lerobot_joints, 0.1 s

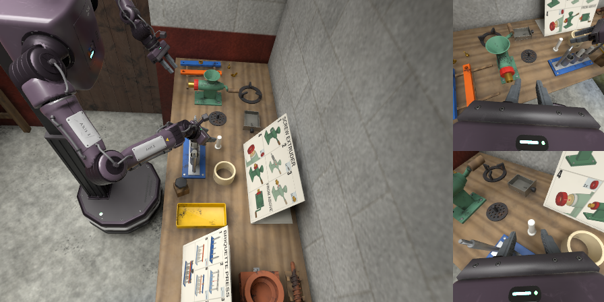R joints 37 38 -76 89 -12 -26 -119, 547 -44 141, 57 42 -71, 59 -81 0, 52. L joints 52 98 -111 135 12 -21 -117, 360 269 247, 65 -27 -71, -38 -93 0, 31. Torso joints 929. Base. Camera 481 -790 1162, 12 54 -83, 99 -3 12
{"right_j1.pos": 37.4, "right_j2.pos": 37.7, "right_j3.pos": -75.9, "right_j4.pos": 88.8, "right_j5.pos": -12.3, "right_j6.pos": -26.3, "right_j7.pos": -119.1, "right_grip.pos": 47, "left_j1.pos": 51.7, "left_j2.pos": 98.0, "left_j3.pos": -111.3, "left_j4.pos": 135.0, "left_j5.pos": 11.9, "left_j6.pos": -20.9, "left_j7.pos": -116.6, "left_grip.pos": 28, "t1.pos": 928.8, "forward.pos": 0.0, "left.pos": 0.0, "turn_left.pos": 0.0}

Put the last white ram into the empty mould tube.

{"right_j1.pos": 39.2, "right_j2.pos": 33.7, "right_j3.pos": -75.6, "right_j4.pos": 82.7, "right_j5.pos": -13.7, "right_j6.pos": -24.5, "right_j7.pos": -119.2, "right_grip.pos": 47, "left_j1.pos": 51.5, "left_j2.pos": 98.2, "left_j3.pos": -111.5, "left_j4.pos": 135.2, "left_j5.pos": 12.3, "left_j6.pos": -20.8, "left_j7.pos": -117.0, "left_grip.pos": 28, "t1.pos": 928.8, "forward.pos": 0.0, "left.pos": -0.1, "turn_left.pos": 0.0}
